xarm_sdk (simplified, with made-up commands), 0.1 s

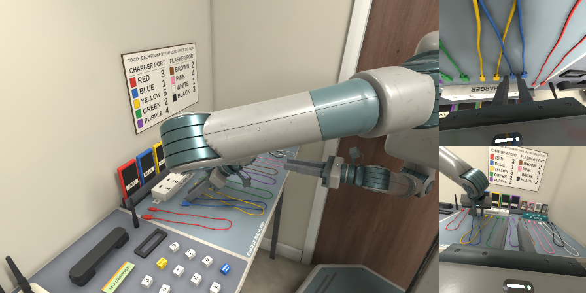R 372 133 113, 96 28 -10, 28 -96 1, 26. L 580 415 18, 56 43 -71, -60 80 0, 22. Base. Camera 7 814 569, 64 -61 -46, -69 -72 -1
right.set_servo_cartesian([371.8, 133.3, 113.4, 175.3, -84.5, 20.8])
right.set_gripper_position(170)
left.set_servo_cartesian([580.4, 414.9, 18.2, 179.7, 44.6, -143.2])
left.set_gripper_position(144)
base.move(0.0, 0.0, 0.0)

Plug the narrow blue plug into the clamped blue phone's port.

right.set_servo_cartesian([371.9, 133.4, 113.3, 175.4, -84.4, 20.6])
left.set_servo_cartesian([580.5, 415.0, 17.9, 179.7, 44.6, -143.2])
left.set_gripper_position(0)
base.move(0.0, -0.1, 0.0)
